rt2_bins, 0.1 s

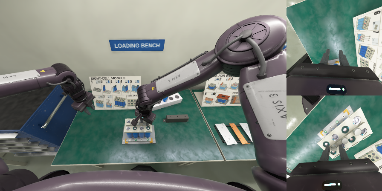R 405 10 180, 0 0 -100, 49 87 0, 30. L 447 358 226, 0 0 -100, 96 -27 0, 31. Base. Camera 135 7 747, 66 3 -75, 5 -100 0

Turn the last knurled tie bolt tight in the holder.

0 128 128 128 128 128 128 255 128 128 128 128 128 128 184 128 128 128
